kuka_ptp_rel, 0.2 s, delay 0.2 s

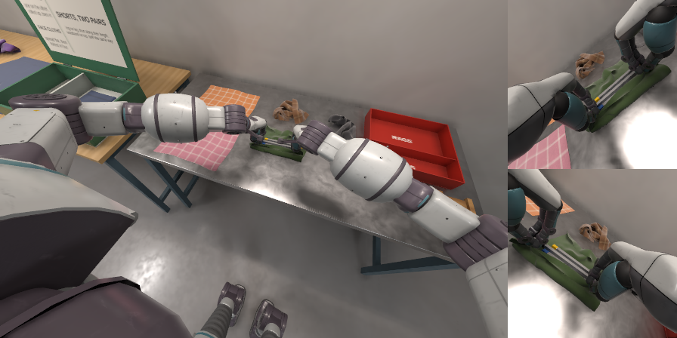R joints 72 27 -78 103 23 -71 63, 691 67 45, 5 2 -100, 97 25 5, 0, tips 21 58 149, 31 67 153, 6 68 153. L joints 71 60 -78 114 29 -56 64, 663 240 45, 4 -1 -100, -100 9 -4, 0, tips 22 -59 149, 32 -68 154, 6 -63 151. Torso joints 512. Base. Head 24 57. Camera 156 28 670, 49 22 -84, 41 -91 0

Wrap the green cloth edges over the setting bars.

R: PTP_REL {A1 0.01, A2 -0.04, A3 0.05, A4 -0.19, A5 0.05, A6 0.12, A7 -0.11}
L: PTP_REL {A1 0.01, A2 -0.11, A3 0.03, A4 -0.18, A5 0.05, A6 0.04, A7 -0.09}
